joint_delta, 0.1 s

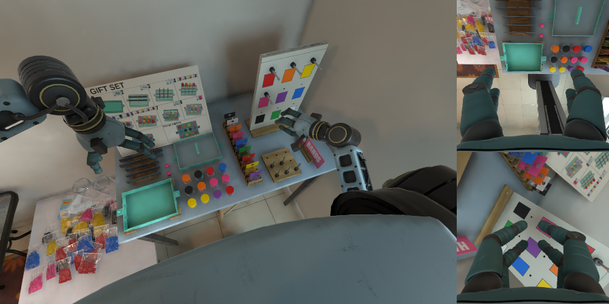R joints -22 14 26 118 58 -54 -67, 464 -354 197, 81 25 -52, 32 55 77, 16, tips 19 -16 131, 19 16 131, -19 16 131, -19 -16 132. L joints 89 49 -88 117 -90 91 -23, 414 156 312, 0 0 -100, 0 -100 0, 112, tips 19 66 131, 19 -66 131, -19 -66 131, -19 66 131. Torso joints 780. Base. Camera 116 -22 724, 47 -16 -87, -32 -95 0

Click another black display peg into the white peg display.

R514608458499424348572501i500500499m500500500r500499500 B500500500
